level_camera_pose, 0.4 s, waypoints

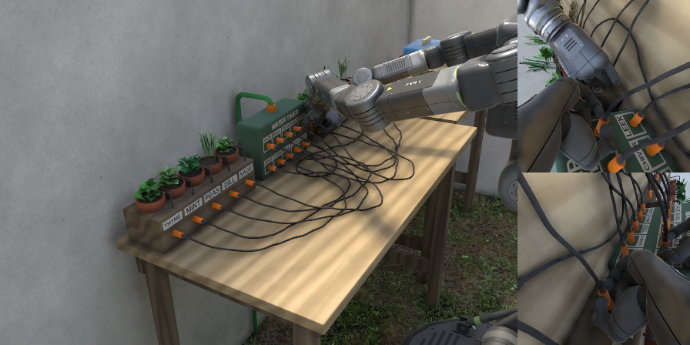R 187 690 1674, -47 79 38, -54 8 -84, 3, tips 19 34 106, 18 58 108, 6 45 63, -10 43 56, -22 41 51. L 124 620 1580, -50 82 28, -59 -9 -80, 2, tips 18 -34 106, 18 -58 108, 6 -45 63, -10 -42 56, -22 -41 51. Base. Camera 1524, -3 44 90, 100 6 0
R547672669453579538446508416003t500500500i500500500m500500500r500500500l500500500 L531655645450582528441491420002t500500500i500500500m500500500r500500500l500500500 B500500500

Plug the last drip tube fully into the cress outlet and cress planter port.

R546672670451578539447509416000t502522487i505480486m500500499 L530655645447580530441491420000t502477485i505522484r500500499
